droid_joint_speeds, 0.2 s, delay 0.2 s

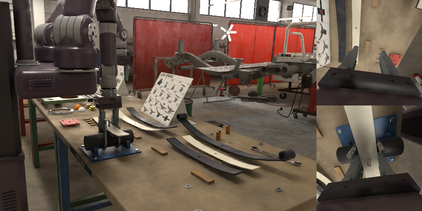R joints -47 23 56 101 -24 0 -19, 236 2 111, 0 0 -100, -100 0 0, 44. L joints 17 38 -8 120 0 30 72, 416 298 265, 0 -1 -100, -100 1 0, 58. Torso joints 860. Base. Camera -170 -1039 425, 51 83 -20, 85 -52 2

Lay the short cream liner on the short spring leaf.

[0.00, 0.02, -0.03, 0.03, 0.00, -0.02, 0.00, 0.38, 0.00, -0.01, 0.00, 0.01, 0.00, 0.00, 0.00, 0.38, 0.000, 0.000, 0.000, 0.00]
